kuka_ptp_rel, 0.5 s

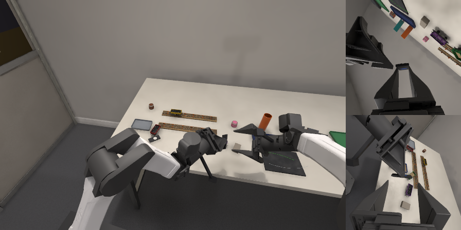R joints 7 31 86 33 44 96, 526 -92 193, 26 75 -60, 90 3 43, 75. L joints 35 31 117 -56 95 47, 528 -47 168, 86 -50 -4, 32 61 -73, 26. Camera 35 23 714, 72 20 -66, 27 -96 0

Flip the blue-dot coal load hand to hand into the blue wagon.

R: PTP_REL {A1 2.75, A2 2.49, A3 1.05, A4 -4.88, A5 1.42, A6 3.18}
L: GRIP(22.1)
